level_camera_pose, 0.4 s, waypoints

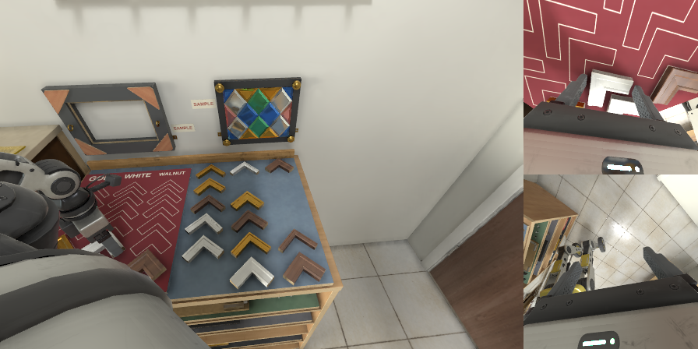R 440 186 -108, 0 100 0, 82 0 -57, 110. L -379 493 294, 0 100 1, 77 1 -64, 82. Base. Head 35 43. Camera 546, 0 68 73, 100 0 0
R610546223500600500582500443110 L405623324500600501577501436082 B500500500 E500500

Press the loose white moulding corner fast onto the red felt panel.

L405621324500600500577499436082
